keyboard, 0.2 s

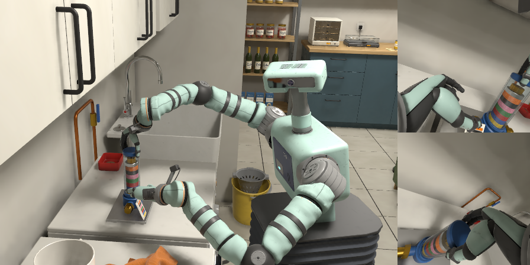R -222 608 1392, 1 100 0, -72 0 70, 55, tips 14 4 104, 20 72 105, 5 72 105. L -178 683 1252, -29 40 87, 95 0 31, 41, tips 13 -3 104, 12 -76 105, 5 -37 62. Base. Camera 832, 1 36 93, 100 -2 0

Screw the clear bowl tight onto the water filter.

R> q24 z9 thumb 0 -4 0 index 0 5 0 middle 0 6 0 L> w1 x1
